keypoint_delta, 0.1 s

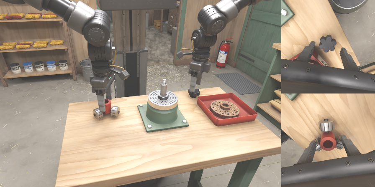R -128 408 602, 0 100 0, -17 0 -99, 68. L 248 405 740, 0 100 -1, 54 0 84, 68. Base. Camera 462, 1 52 85, 100 -1 0

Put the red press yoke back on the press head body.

R499500500494500460508500539 L500500500 B500500500
